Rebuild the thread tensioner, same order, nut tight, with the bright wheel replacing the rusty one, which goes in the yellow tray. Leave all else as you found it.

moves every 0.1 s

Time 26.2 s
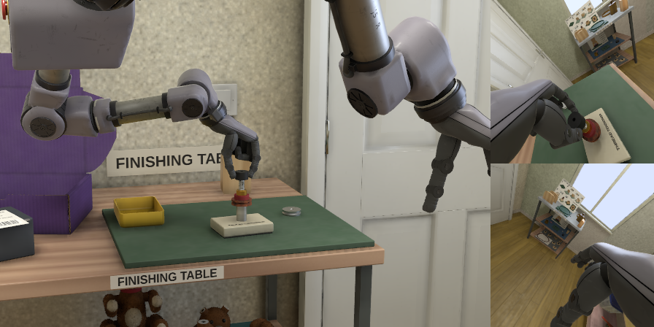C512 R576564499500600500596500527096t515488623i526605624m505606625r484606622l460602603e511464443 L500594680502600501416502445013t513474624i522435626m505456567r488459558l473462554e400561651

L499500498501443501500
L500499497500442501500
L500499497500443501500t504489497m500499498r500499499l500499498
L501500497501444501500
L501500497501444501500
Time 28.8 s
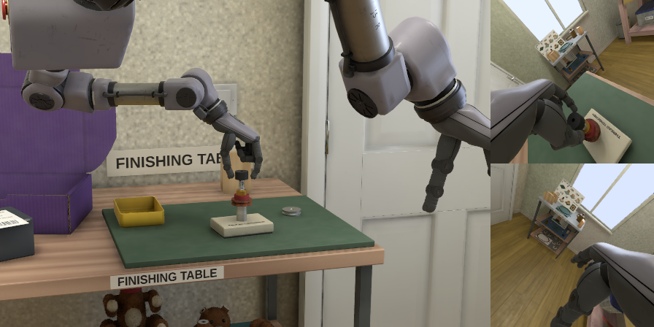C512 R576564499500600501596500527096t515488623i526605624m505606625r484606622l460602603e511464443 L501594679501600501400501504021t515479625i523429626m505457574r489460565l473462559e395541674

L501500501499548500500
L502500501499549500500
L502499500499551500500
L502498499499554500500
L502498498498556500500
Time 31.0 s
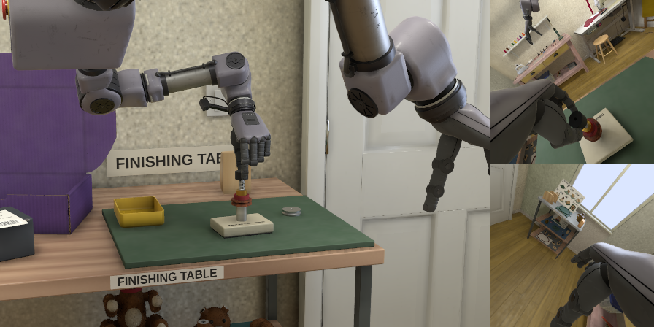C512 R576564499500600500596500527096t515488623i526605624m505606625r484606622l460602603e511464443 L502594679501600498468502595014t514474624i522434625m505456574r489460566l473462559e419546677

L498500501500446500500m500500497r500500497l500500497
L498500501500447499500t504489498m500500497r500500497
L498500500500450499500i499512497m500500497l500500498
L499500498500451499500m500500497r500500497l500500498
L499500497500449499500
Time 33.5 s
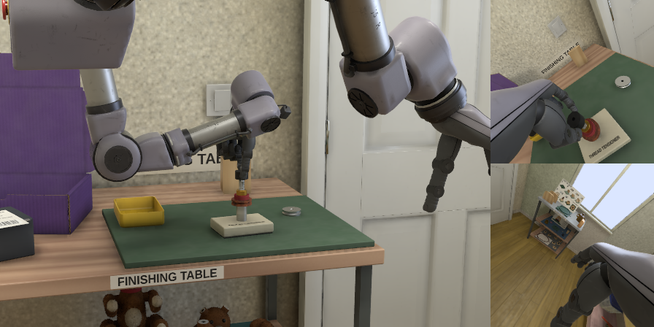C512 R576564499500600500596500527096t515488623i526605624m505606625r484606622l460602603e511464443 L500594679499600502528502404016t513474624i522432626m505455563r488458556l472461551e438573621

L499501501500541500500t501505500i501496500m500500501
L500500502500550500500t501504500m500501505r500501504l500501504
L500500502500555500500i500498500m500500506r500501505
L501499502500555499500t501501500m500500506r500501505l500501505
L501499501499555499500m500500506r500501505l500501505
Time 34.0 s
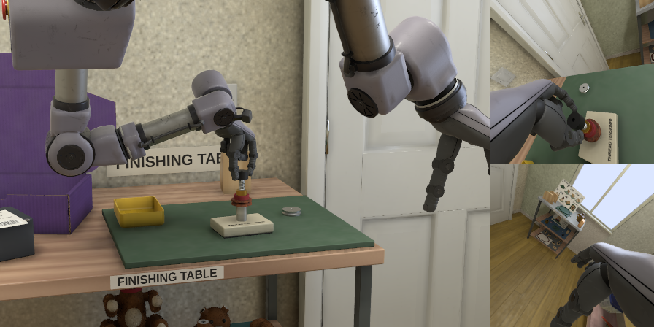C512 R576564499500600500596500527096t515488623i526605624m505606625r484606622l460602603e511464443 L500594680500600503443503418021t514478624i523428626m505456569r489459561l473462555e412570633

L501500501499555500500m500501505r500501505
L501500500499556500500
L501500500499555499500
L501499500498552499500
L501500501498550500500
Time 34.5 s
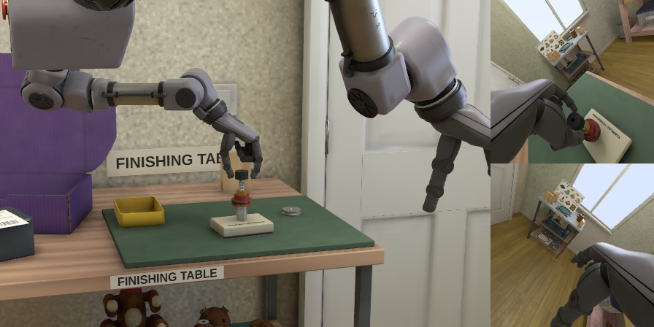C512 R576564499500600500596500527096t515488623i526605624m505606625r484606622l460602603e511464443 L501594679502600501400502504021t515479624i523428626m505457574r489460566l473462559e395541674

L501500502499548500500
L502500501499549500500
L502499500499551500500
L502498498499554500500
L501498498499556500500
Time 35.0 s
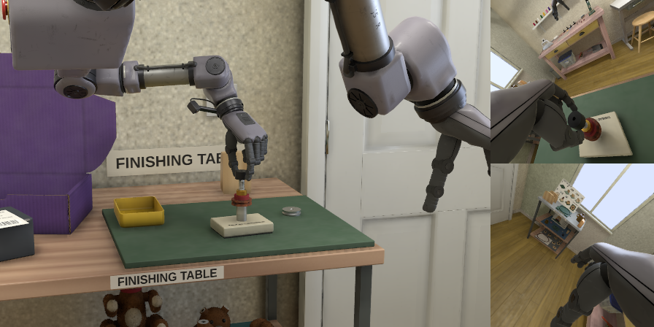C512 R576564499500600500596500527096t515488623i526605624m505606625r484606622l460602603e511464443 L501594680502600500434502576021t515479624i523428626m505457574r489460566l473462559e411541680

L501499498499555501500
L501499498499544502500
L501499499500522502500
L499499500
hold
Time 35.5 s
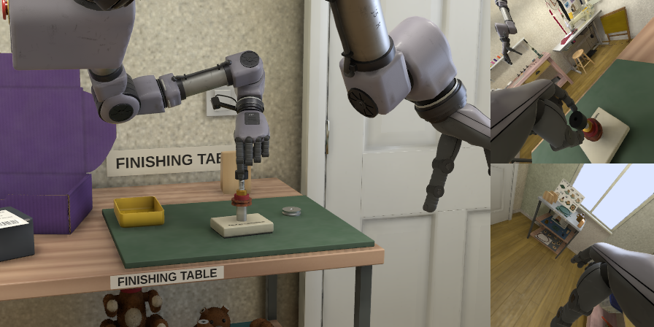C512 R576564499500600500596500527096t515488623i526605624m505606625r484606622l460602603e511464443 L502594679501600498499502600021t515479624i523428626m505457574r489460566l473462559e432551672

hold
hold
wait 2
L500501500500499500500t500497500i499504500
L500501500500498500500t500495500i499505500
L500500501500496500500i499506500
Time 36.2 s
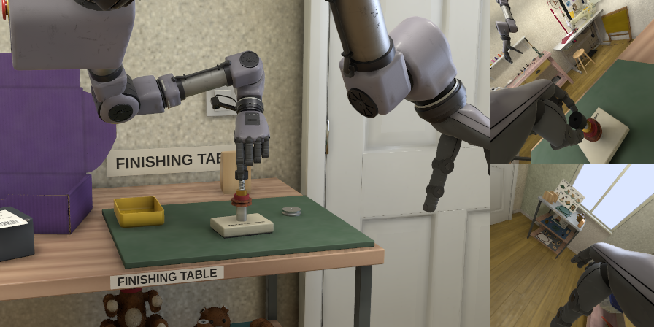C512 R576564499500600500596500527096t515488623i526605624m505606625r484606622l460602603e511464443 L502594679500600498496502600017t515476624i522432626m505457574r489460566l473462559e431551672

L500500501500492500500t500501500i499506500
L500500500500484500500i499506500
L500500500500475500500t501496500i500504499
L499500502500461500500t501491498i499507497m500500498r500500498l500500498
L499500503500450500500t501487498i499510496m500500497r500500497
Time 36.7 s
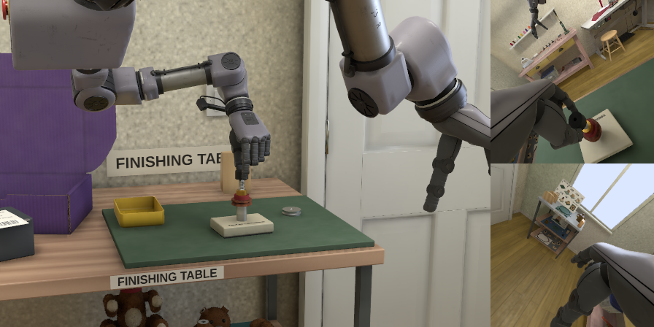C512 R576564499500600500596500527096t515488623i526605624m505606625r484606622l460602603e511464443 L502594679500600499459501591014t515476624i522436626m505457574r489460566l473462559e419545677

L498500502500446499500i499511496m500500497l500500497
L499500501500448499500t502490498i499513496m500500497r500500497
L499500501500450499500i499512497m500500497r500500497l500500498
L499500500500450498500m500500497l500500498
L499499499501449498500t503490498m500500497r500500497l500500498
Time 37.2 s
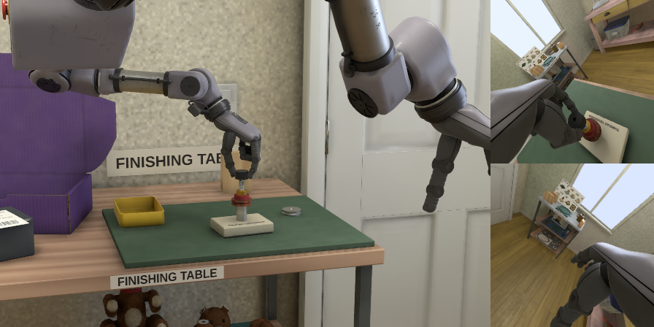C512 R576564499500600500596500527096t515488623i526605624m505606625r484606622l460602603e511464443 L501594680501600500401501512013t513474624i522436626m505457568r489460561l473462555e397536679

L499500499501446499500
L499500499501444499500i499512496m500500497r500499497l500499498
L499499499501443499500
L499500498500442500500
L499500498500443501500m500499498r500499499l500499499
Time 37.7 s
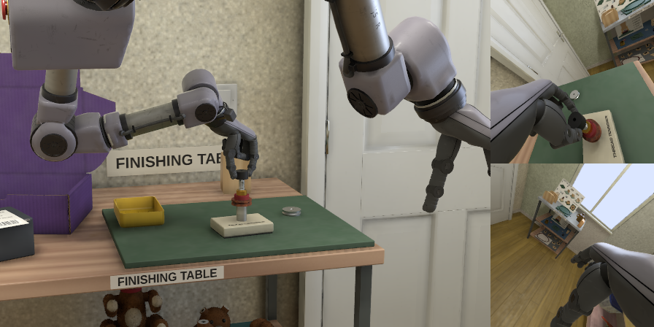C512 R576564499500600500596500527096t515488623i526605624m505606625r484606622l460602603e511464443 L500594680502600501438502422013t513474624i522436626m505457565r488459557l473461552e405566642

L499500497501442501500
L500500496501444501500
L501500496500444501500t504489498i499511497m500499499r500499499l500499499
L502500497500444501500
L502499497501455501500
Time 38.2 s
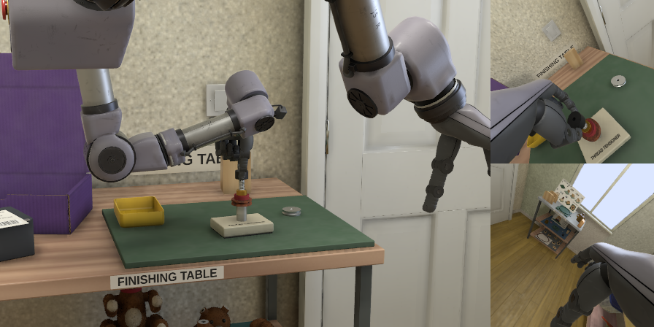C512 R576564499500600500596500527096t515488623i526605624m505606625r484606622l460602603e511464443 L500594679500600502533502406013t513473624i522435626m505455563r488457556l472460551e436573621

L502499498501477501500
hold
hold
L501500499499501500500t503493498i499510497
L501500499499503500500t501498499i500503499
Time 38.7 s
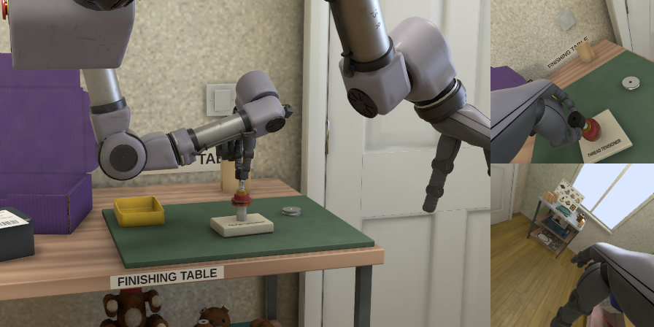C512 R576564499500600500596500527096t515488623i526605624m505606625r484606622l460602603e511464443 L500594679499600502543502410014t514473624i522434626m505455563r488457556l472460551e441572621

L501500499500506500500t500501500i500499500
L502500499500510500500
L501500500500518500500t500501500
L500500501500529500500t500501500i500500499
L499500501500541500500t500503500i500498500
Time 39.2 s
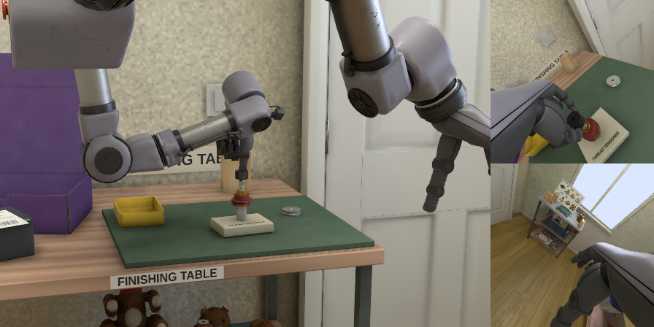C512 R576564499500600500596500527096t515488623i526605624m505606625r484606622l460602603e511464443 L500594679499600502509502400017t513475624i522432626m505455563r488457556l472460551e434573620

L500500502500550500500t500505500i500494499m500501503r500501503l500501502
L500500502500554500500t501504500i500496500m500502507r500502506l501502505
L500499502500556499500t501502500m500502507r500503507l501502506
L501499501499556499500t501500500i500501500m500501507r500501506l500501505
L501499501499556500500m500500505r500500504l500500504
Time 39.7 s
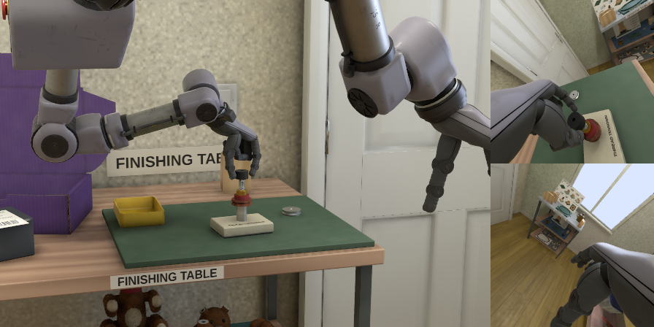C512 R576564499500600500596500527096t515488623i526605624m505606625r484606622l460602603e511464443 L500594680501600502428502431021t514479624i523428626m505457570r489460563l473462557e405566641

L502500500499555499500l500500502
L501500500499554499500m500499502r500500502
L501500500499551500500
L501500501499549500500
L501500501498549500500
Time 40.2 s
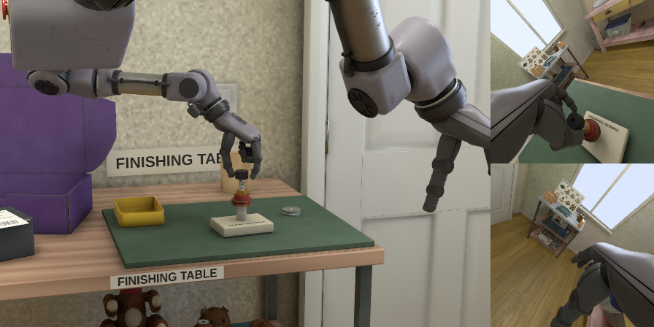C512 R576564499500600500596500527096t515488623i526605624m505606625r484606622l460602603e511464443 L501594679502600501402501520021t514479624i523428626m505456574r489460566l473462559e396537678

L501499502499549500500
L502498500499551500500
L502499498499553500500l500500501
L502499498499555501500
L501499498499556501500
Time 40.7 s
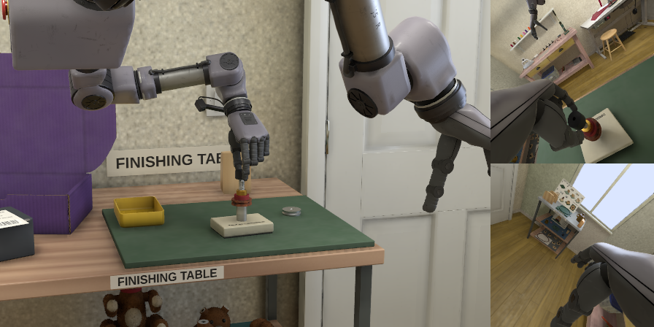C512 R576564499500600500596500527096t515488623i526605624m505606625r484606622l460602603e511464443 L502594679502600499469502595021t514479624i523428626m505456574r489460566l473462560e418545678

L501498498499544501500
L501498499499523502500
L499500500500506502500
hold
L500500500
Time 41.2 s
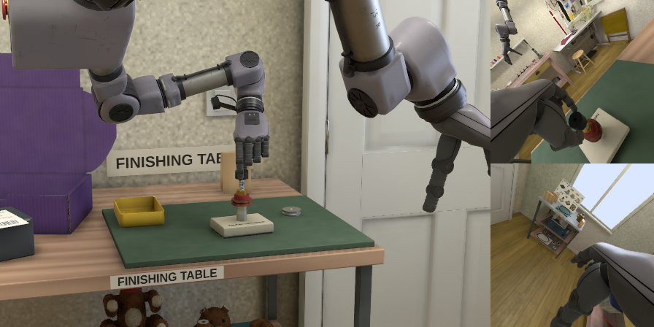C512 R576564499500600500596500527096t515488623i526605624m505606625r484606622l460602603e511464443 L502594679501600497499503600021t515479624i523428626m505456574r489460566l473462560e432551672

hold
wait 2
L500500501500499500500t501497500i500503500
L500500501500498500500t501496500i500505500
L499500500500496500500t500496500
L500500500500492500500t500496500i500505500
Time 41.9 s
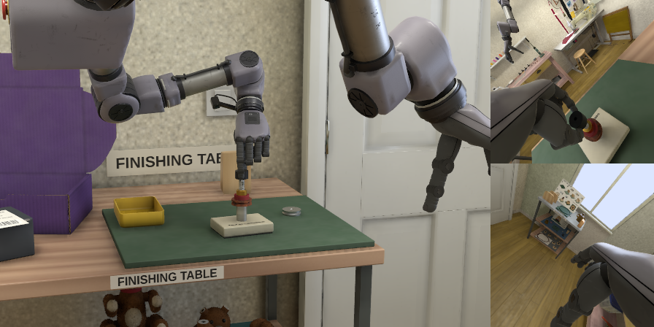C512 R576564499500600500596500527096t515488623i526605624m505606625r484606622l460602603e511464443 L502594679500600498495502600016t515476624i522433626m505456574r489460566l473462560e431551673

L500500500500484500500t500501500i500505500
L500500501500474500500t501500500i500501500
L499501502500461500500t501495499i500504499r500500499l500500499
L499501502500451500500t501490498i499507497m500500497r500500497l500500497
L498500502500446500500t501488498i499510497
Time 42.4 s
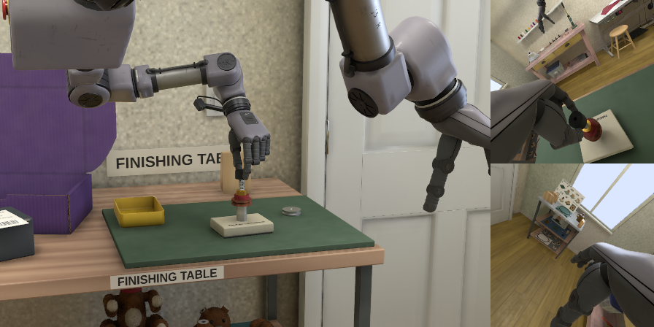C512 R576564499500600500596500527096t515488623i526605624m505606625r484606622l460602603e511464443 L502594680500600499443501582014t514474624i522435626m505456573r489460565l473462559e413542680

L498500501500447499500i499510497m500500497r500500497
L499500500500449499500i499511497m500500497r500500497l500500498
L499499499500451498500t503491498i499512497m500500497l500500498
L499499498500449498500m500500497r500500497l500500498
L499500498501446499500t503489498i499510497m500500497l500500498
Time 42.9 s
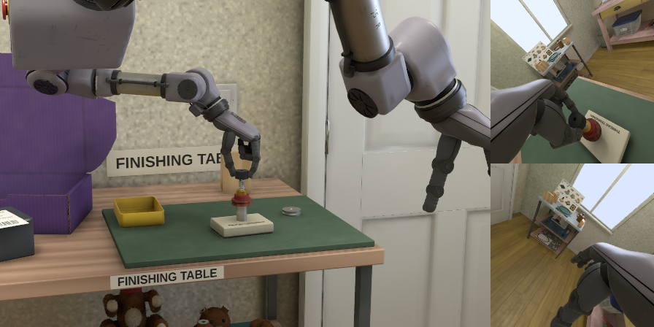C512 R576564499500600500596500527096t515488623i526605624m505606625r484606622l460602603e511464443 L501594680501600500401501513013t513474624i522435625m505456569r489460561l473462555e395539675

L499500498501443499500m500500497r500499497l500499498
L499499498501443499500
L499500498501443500500t505489497m500500497r500499498l500499498
L500500498500443501500
L500499497500444501500m500499498r500499498l500499498
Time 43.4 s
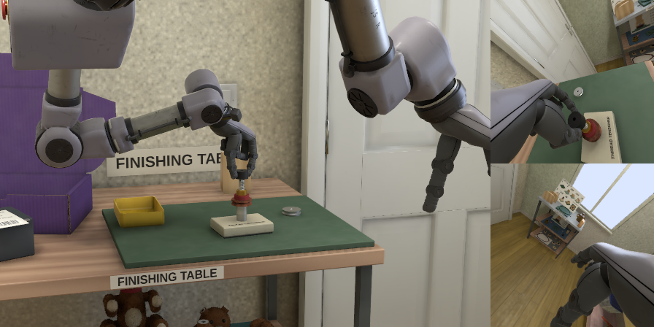C512 R576564499500600500596500527096t515488623i526605624m505606625r484606622l460602603e511464443 L500594680501600501446502416013t513474624i522435625m505456564r488458557l473461552e411570634

L501499497501444501500
L502499496501442501500
L503499497500443501500
L503498497500456501500
L503495498501477501500
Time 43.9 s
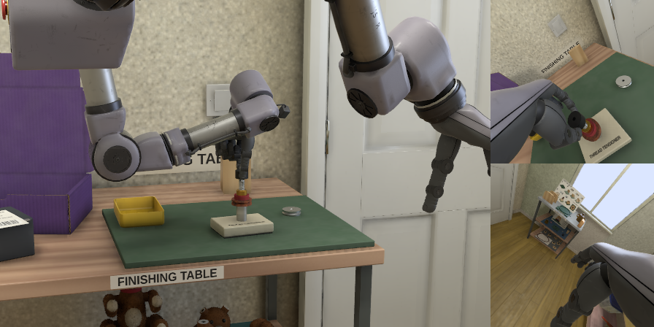C512 R576564499500600500596500527096t515488623i526605624m505606625r484606622l460602603e511464443 L500594679499600502539502408013t513473624i522434626m505455563r488458556l472460551e440572621

L502495499
Lt505491498i499513496r500499500
L502496500
hold
hold
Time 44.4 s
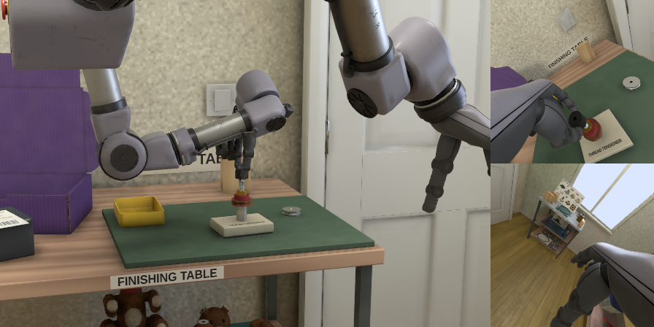C512 R576564499500600500596500527096t515488623i526605624m505606625r484606622l460602603e511464443 L499593679498600502544503410013t515473624i522434626m505455563r488457556l472460551e442572621

hold
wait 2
L503498500500501499500t501495499i499507498
L503500500500502499500t500499500i500500501
L502499500500505500500t500501500i500499500
L502499500500510500500t501501500
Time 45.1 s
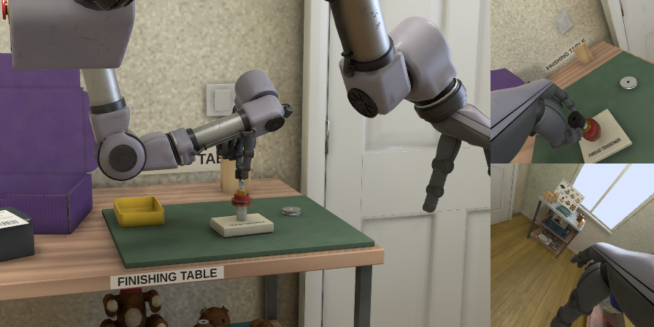C512 R576564499500600500596500527096t515488623i526605624m505606625r484606622l460602603e511464443 L500593679499600502539503408015t514474624i522432626m505455563r488457556l472460551e441572621

L501500500500519500500t501501500i500500499
L500500501500530500500t501501500i500499500
L499500501499542500500t500504500i500497500
L499500502500550500500
L500500502500555499500m500500501
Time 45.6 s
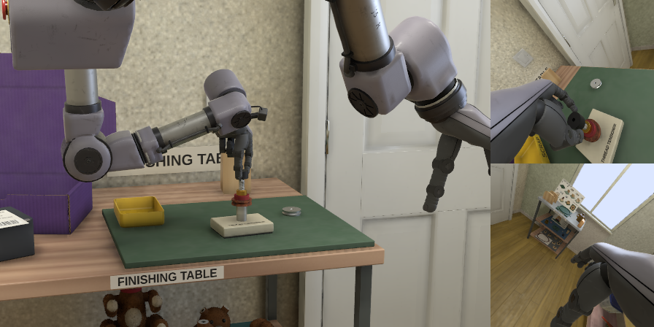C512 R576564499500600500596500527096t515488623i526605624m505606625r484606622l460602603e511464443 L500593679500600502470502405021t515478624i523429626m505455563r488457556l472460551e424573624

L501500502500554499500t500501500i500499500m500501505r500502504l500501504
L501499502500554499500m500502507r500501505l501502505
L501500501500556500500m500501507r500501505l501502506
L501500500499555500500m500500505r500501505l500501504
L501500500498556500500r500501504
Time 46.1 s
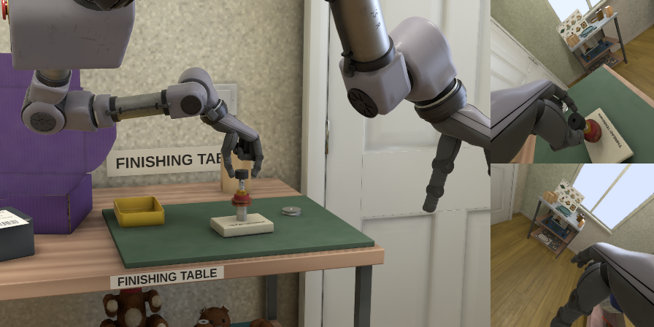C512 R576564499500600500596500527096t515488623i526605624m505606625r484606622l460602603e511464443 L501594680501600502403502475021t515478624i523429626m505457572r489459563l473462558e397555659

L501499500498553500500m500500502r500501504l500500502
L501500501499549500500m500500502
L501500501499548500500
L502500501499549500500
L502499500499550500500
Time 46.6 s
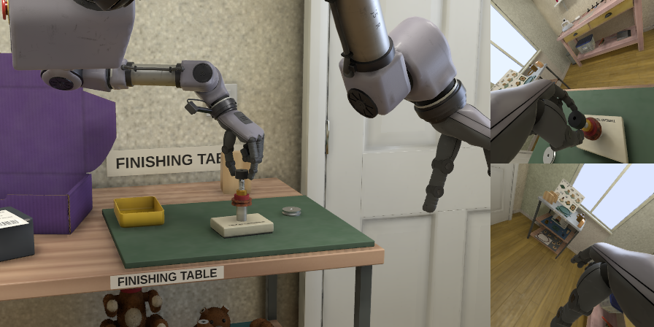C512 R576564499500600500596500527096t515488623i526605624m505606625r484606622l460602603e511464443 L501594680501600500421501561021t515478624i523428626m505456574r489460566l473463559e402535682

L502499497498554500500
L501498497498556500500
L501499498499557501500
L501499498499544501500
L501498498499523501500
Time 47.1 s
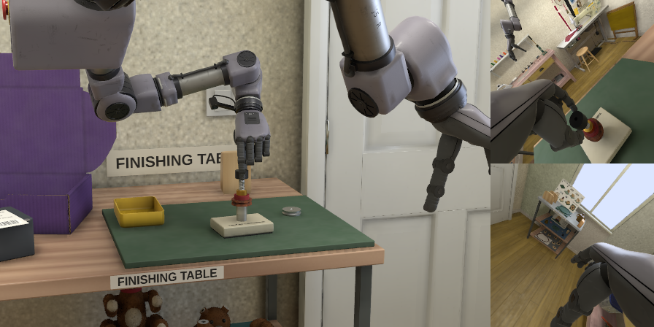C512 R576564499500600500596500527096t515488623i526605624m505606625r484606622l460602603e511464443 L502593678502600497496503600021t515478624i523428626m505456574r489460566l473463559e429550673

hold
hold
hold
hold
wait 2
L500501500t500498501i499505500
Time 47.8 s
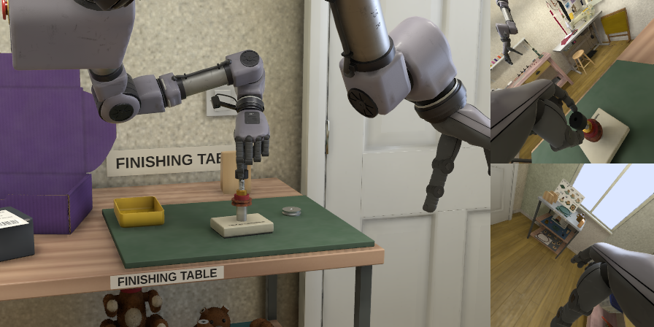C512 R576564499500600500596500527096t515488623i526605624m505606625r484606622l460602603e511464443 L502593679501600497498503600021t515478624i523429626m505456574r489460566l473463559e432551672

L500501500500498500500t500496501i499507500
L500500500500495500500t500496500i499507499
L500500501500492500500t500494500i499507500
L500500501500485500500t501497499i500504499
L500500501500475500500t501493499i499508498m500500499r500500499l500500499
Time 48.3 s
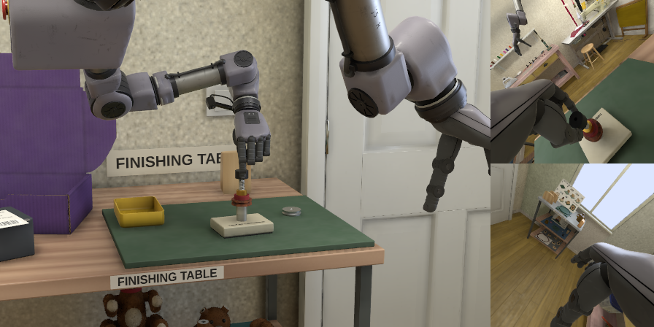C512 R576564499500600500596500527096t515488623i526605624m505606625r484606622l460602603e511464443 L502594679501600498480502598015t514475625i522435626m505456574r489460566l473463559e427549674

L499501502500461500500t502489497i499512496m500500497r500500497l500500497
L498500502501450500500t502487497i499513496
L498500502501447500500i499512496m500500497r500500497
L498500501500448499500t503489498m500500497r500500497l500500498
L498500500500450499500m500500497l500500498
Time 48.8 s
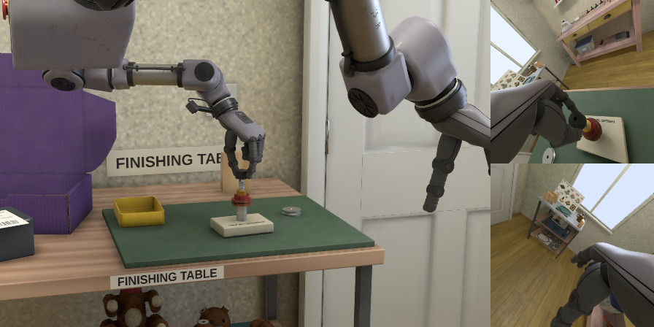C512 R576564499500600500596500527096t515488623i526605624m505606625r484606622l460602603e511464443 L501594680501600500411501546013t513473624i522435626m505456569r489459561l473462556e403535682

L498500499500451499500m500500497r500500497l500500498
L498500498500450498500t504490497m500500497l500499498
L498500498500447498500m500500497r500499497l500499498
L499500498500444499500
L499499497501442500500t505489498m500500497r500499498l500499498
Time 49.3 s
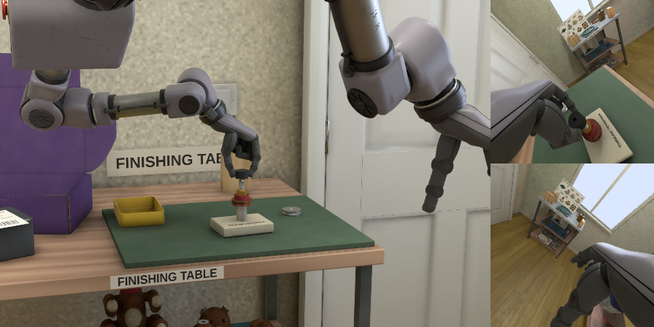C512 R576564499500600500596500527096t515488623i526605624m505606625r484606622l460602603e511464443 L500594680502600501411502454013t513474624i522436626m505456565r488459557l473462553e396553661

L499499497501443500500
L500499497500443500500
L500500497500442501500m500499499r500499499l500499499
L501500496500444501500
L502499495501444501500
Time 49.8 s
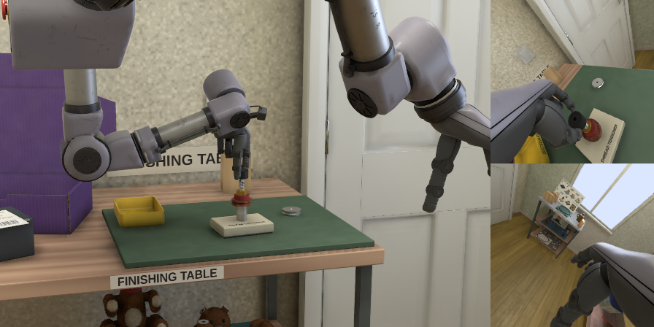C512 R576564499500600500596500527096t515488623i526605624m505606625r484606622l460602603e511464443 L499594680501600502493502400013t513474624i522435626m505455563r488457556l472460551e424573624

L503499496501442501500
L503498496500455501500
L503495498500477501500
L502495499t506490498
L503496499500499500500
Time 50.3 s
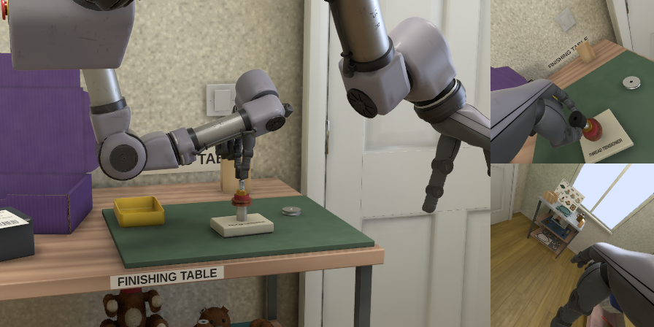C512 R576564499500600500596500527096t515488623i526605624m505606625r484606622l460602603e511464443 L499593679498600502543502410013t514473624i522434626m505455563r488457556l472460551e442572621

hold
L503496500
L503496500
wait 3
L503498500500501499500t502495499i499507498
L503500500500503499500t499500500i500501500
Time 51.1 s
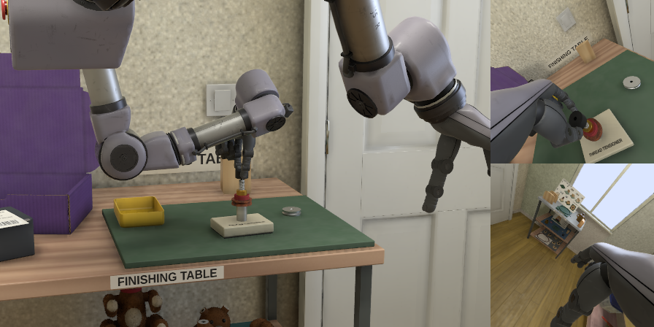C512 R576564499500600500596500527096t515488623i526605624m505606625r484606622l460602603e511464443 L499593679498600502543502410014t515473624i522434626m505455563r488457556l472460551e442572621

L503499500500506500500t500501500i500499500
L502499500500510500500
L501500500500518500500t501501500i500499500
L500500500500529500500t501501500
L500500501500542500500t500505500i500495500m500500501r500500501
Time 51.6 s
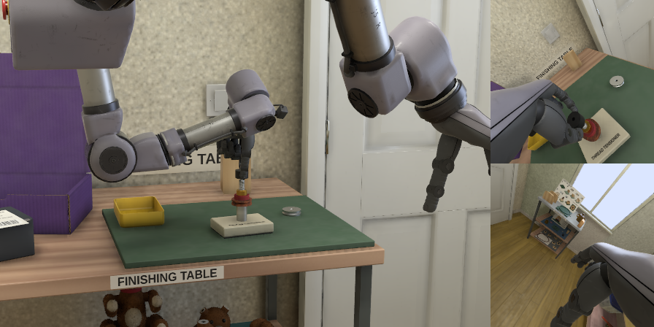C512 R576564499500600500596500527096t515488623i526605624m505606625r484606622l460602603e511464443 L500593679499600502516502401016t515475625i522431626m505455563r488457556l472460551e435573620

L499500502500550499500t500504500i500495499m500501505r500502505l500501504
L500500502500553499500i500497499m500501506r500501505
L500500502500554500500m500500506r500501505l500501505
L501500501500555500500i500501500m500500506r500501505l500501504
L501500501499556499500m500500505r500501505l500501504
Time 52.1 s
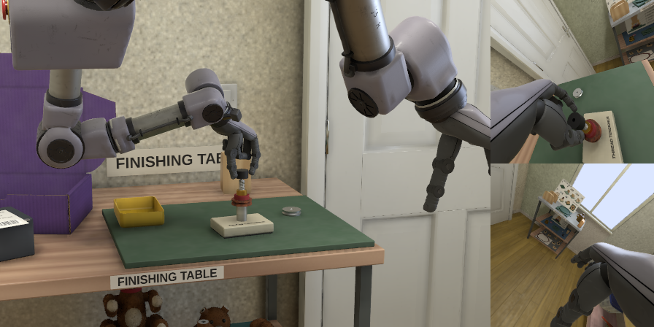C512 R576564499500600500596500527096t515488623i526605624m505606625r484606622l460602603e511464443 L500593680500600503428502431022t515479625i523428625m505456570r489459562l473461556e406567641

L501500500498555499500m500500504
L501499500499555500500m500500502
L501499500499553500500
L502500501498549500500l500500501
L501500502499548500500
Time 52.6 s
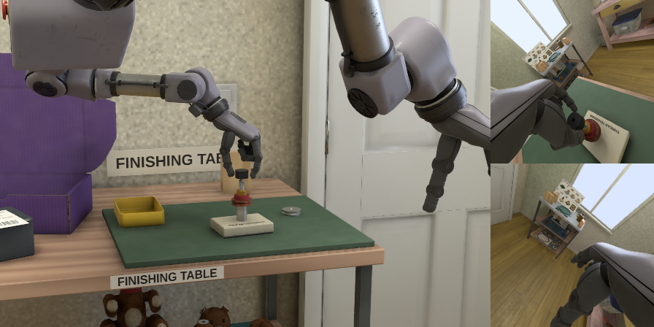C512 R576564499500600500596500527096t515488623i526605624m505606625r484606622l460602603e511464443 L501593679501600501401501513021t515479625i523428626m505456574r489460566l473462559e396536679

L502500501499548500500
L502499500499551500500
L502498498498554500500
L501499498499556500500
L501499498499557501500
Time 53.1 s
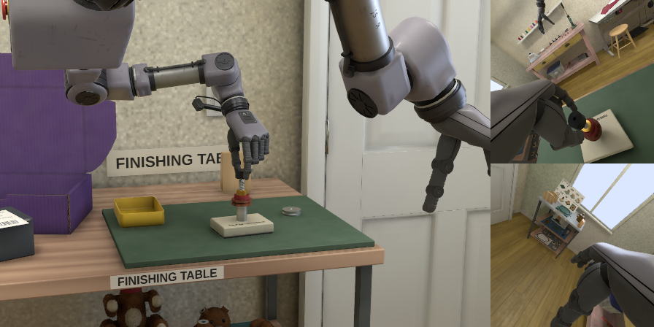C512 R576564499500600500596500527096t515488623i526605624m505606625r484606622l460602603e511464443 L501594679502600499451502587021t515479625i523428626m505456574r489460566l473462560e418545678

L501499498499543502500
L501498498499523502500
L499500500
hold
hold
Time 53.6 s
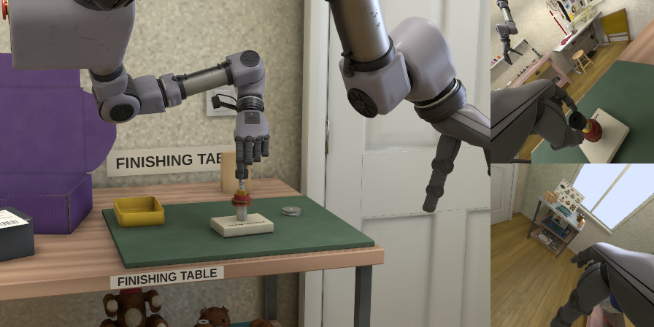C512 R576564499500600500596500527096t515488623i526605624m505606625r484606622l460602603e511464443 L502593679500600497499503600021t515479625i523428626m505456574r489460566l473462560e432551672

hold
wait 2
L500500500500499500500t500496500i499503500
L500499500500498500500t500494500i499505500
L500499500500496500500
L500500500500493500500t501500500i499505500
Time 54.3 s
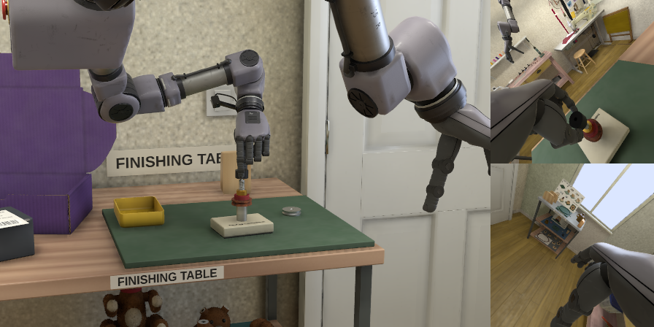C512 R576564499500600500596500527096t515488623i526605624m505606625r484606622l460602603e511464443 L502593679500600497495503600016t514475625i522433626m505456574r489460566l473462560e431551673

L499500500500484500500t501501500i500505500
L499500501500474500500i500505500
L499501502501461500500t501497500i500501500
L499501503501450500500t500493498i499505498m500500499l500500499
L498500503500447499500t500489498i499510497m500500497r500500497l500500497
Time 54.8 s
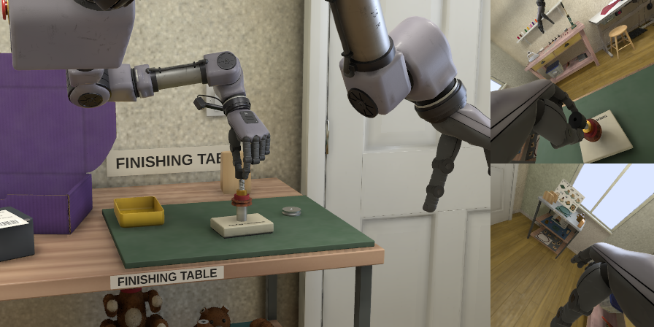C512 R576564499500600500596500527096t515488623i526605624m505606625r484606622l460602603e511464443 L502593679500600499451501587015t515476625i522435626m505456574r489460566l473462560e413542680

L498500502500447499500t501488497i499513496
L499500500500450499500t502490498m500500497r500500497
L499499499500451498500m500500497r500500497l500500498
L499499499501450498500m500500497l500500498
L499500499501446499500m500500497r500500497l500500498
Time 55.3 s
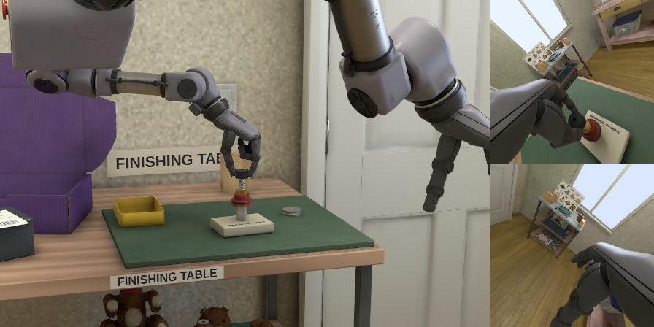C512 R576564499500600500596500527096t515488623i526605624m505606625r484606622l460602603e511464443 L501593680501600500400501504013t514474624i522435626m505456569r489460561l473462556e395539676

L499500499501443499500m500500497r500499497l500500498
L499499499501443499500
L499499498501443500500t504489497m500500497r500499497l500499498
L499500498500444501500
L499500497500443501500
